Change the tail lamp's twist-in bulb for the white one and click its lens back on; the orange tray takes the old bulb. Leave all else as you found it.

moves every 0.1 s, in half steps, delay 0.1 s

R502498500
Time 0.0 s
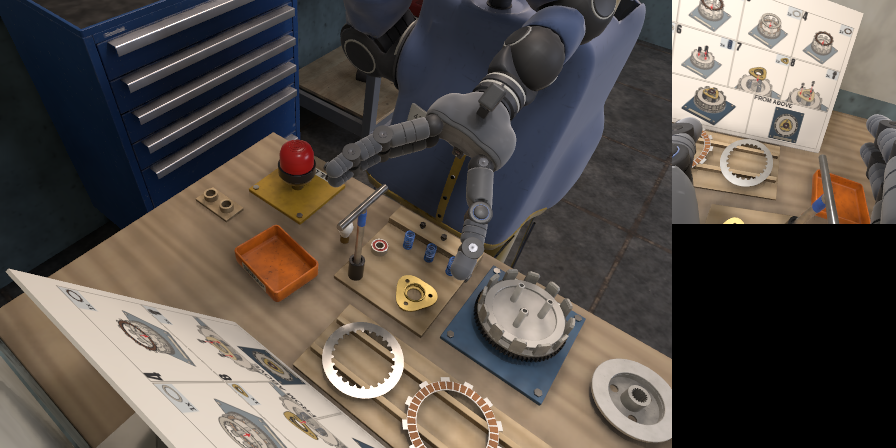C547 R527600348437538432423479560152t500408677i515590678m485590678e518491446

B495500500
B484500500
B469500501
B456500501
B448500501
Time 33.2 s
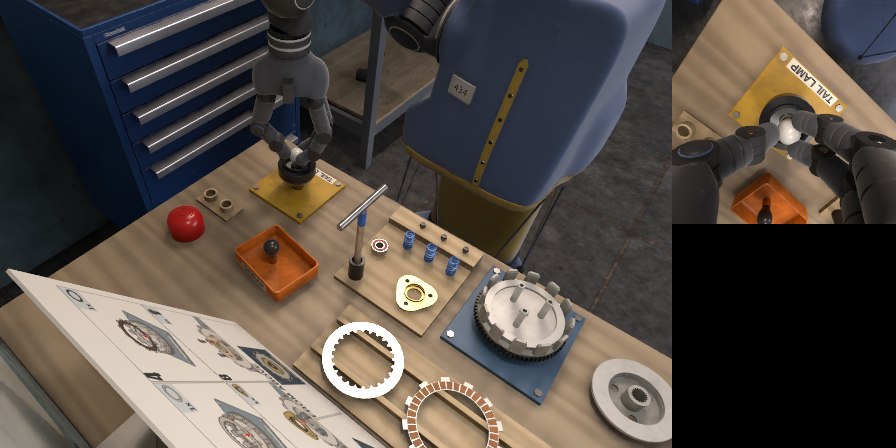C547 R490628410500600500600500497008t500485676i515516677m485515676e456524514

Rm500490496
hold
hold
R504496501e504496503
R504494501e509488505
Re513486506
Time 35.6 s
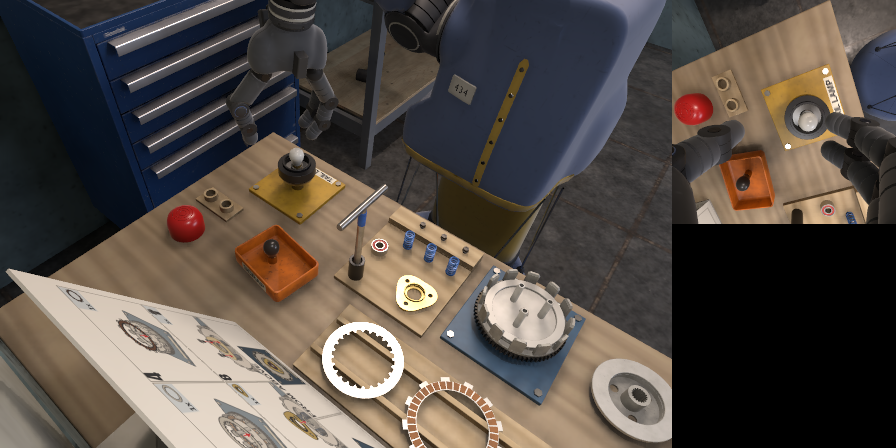C547 R485616407486599503587510547077t500450677i515549678m485549678e473510511

R474498482504466511500e521486485
R474498482504466511500
R474498482504466513500
R474498482502464512500
R474498484502464512500
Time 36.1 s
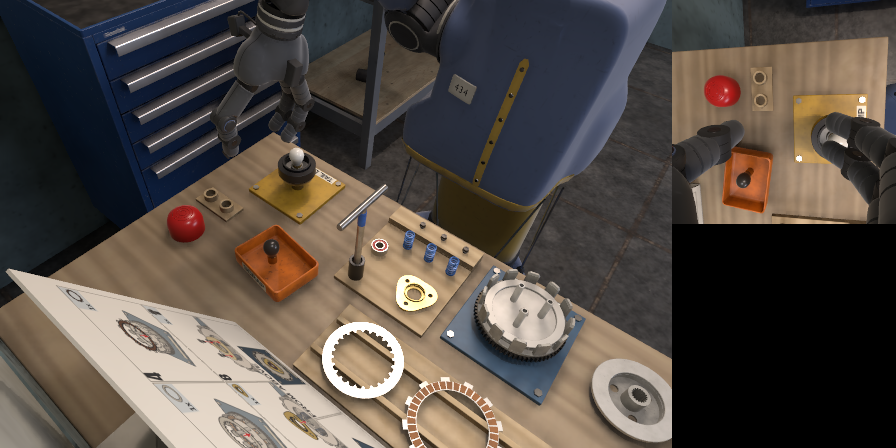C547 R477616402476597501566516573077t500450677i515549678m485549678e479506507

R474498484504466511500
R476496484504466511500e511494496
R476498484502466512500e508494501
R476496484502466512500e501498504
R474498484502464510500
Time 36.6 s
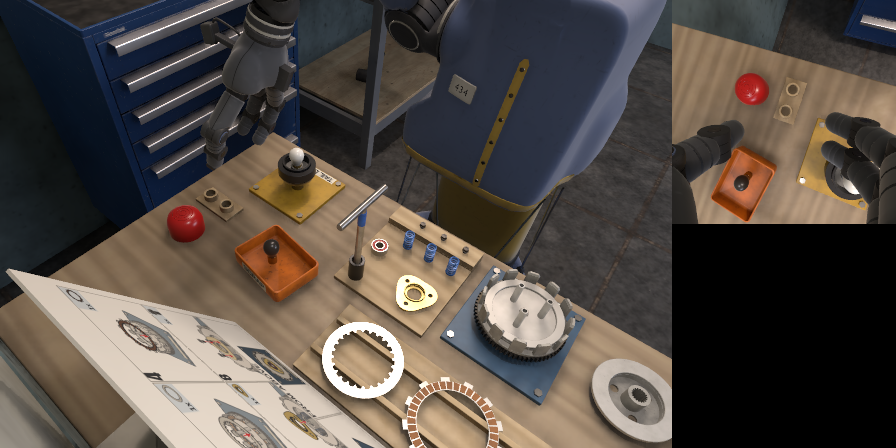C547 R469616397467594495537518591077t500450677i515549678m485549678e481505506

R474498484504464511500e477516503
R474498484504466511500e463524502
R474498484502466510500e469520505
R474498484502466512500e478514509
R476498484502466512500e469522507
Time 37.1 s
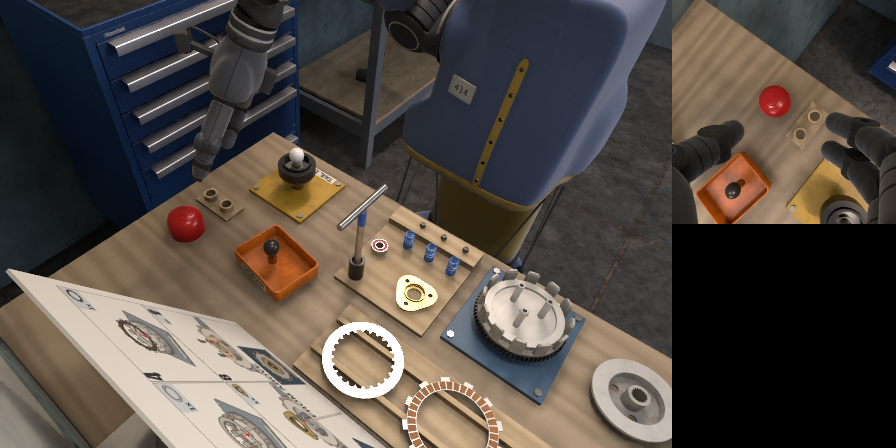C547 R460616393461591487504516599077t500450677i515549678m485549678e477508507

R476500484504464511500e454534509
R474506484504464511500e460530510
R476510486502466510500
R482512487502466510500
R485518490502466512500e459532514
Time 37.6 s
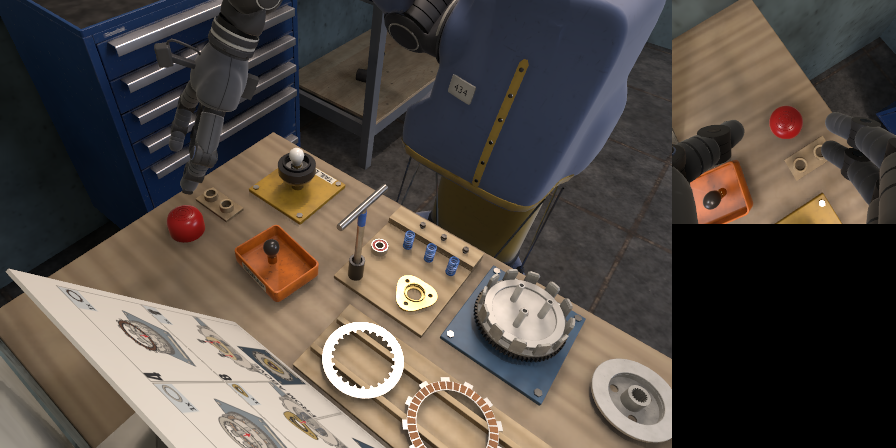C547 R453618388458588477470510595077t500450677i515549678m485549678e469513510

R487526492502466512500e443548514
R489534494504466511500e447546516
R494538497505466509500e463534517
R500538500503470509500
R502530500501478508500e468532513
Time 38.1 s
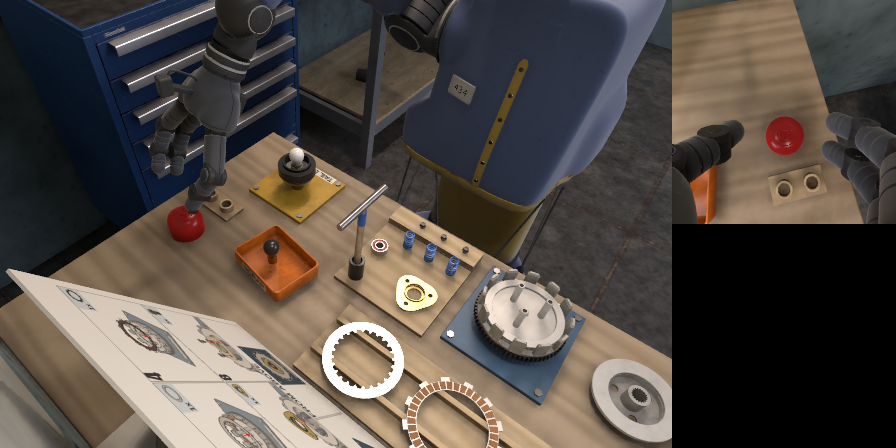C547 R449627386459585467441502581077t500450677i515549678m485549678e459522514

R502522500499484504500e466534509
R502510500500492502500e477524507
hold
hold
R504496501
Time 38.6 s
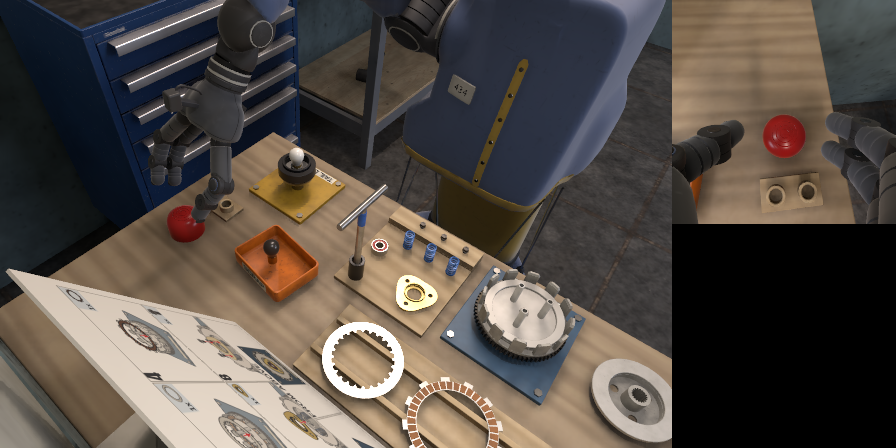C547 R449631386459584464433500575077t500450677i515549678m485549678e454527515

R502500500t500504500i500496500m500496500
R498514498i500497500m500497500
R497530495t500511499i500492500m500492500
R499540496t500502500i500499500m500499500
R500542498t500508499i500493499m500493499e472536484
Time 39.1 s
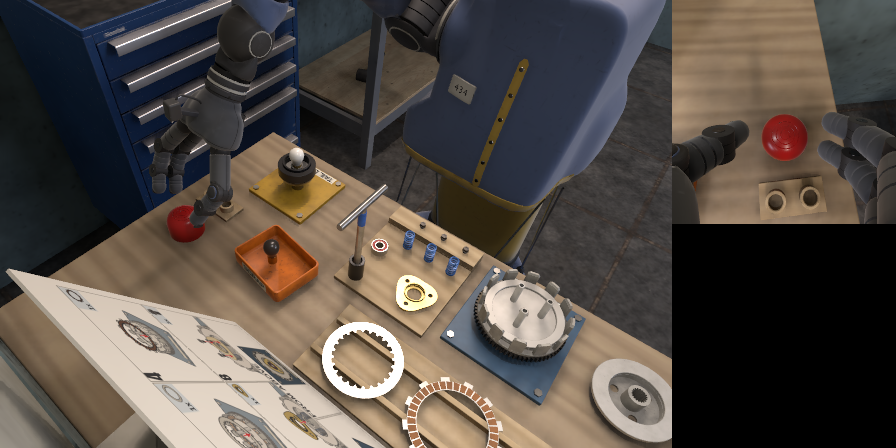C547 R449636386459584464433500575065t500457676i515544678m485544678e452529514

R500536498500500500500t500499500i500498500m500498500
R502528500
R504512501
R504502501
hold
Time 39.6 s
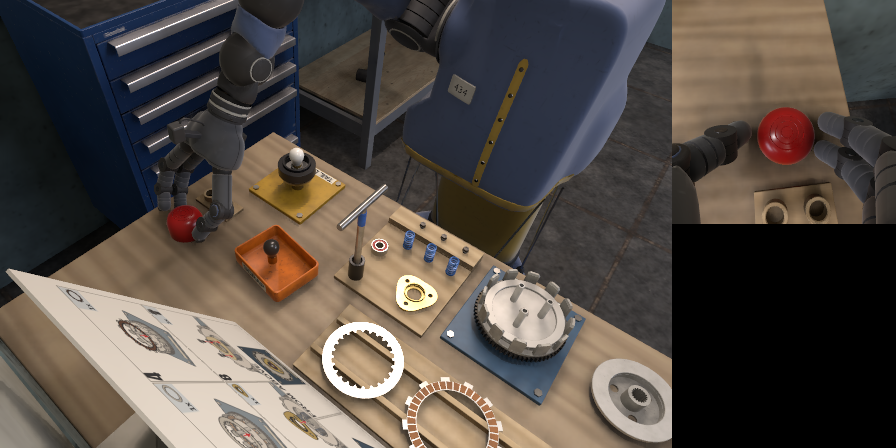C547 R448644385459584464433500575062t500457676i515542678m485542678e448534511

Rt500504500i500496500m500496500
Rt500511500i500488500m500488500
Rt500511500i500488500m500488500
Rt500503500i500498500m500499500
Rt500504499i500499499m500497499
Rt500513496i500493497m500490497
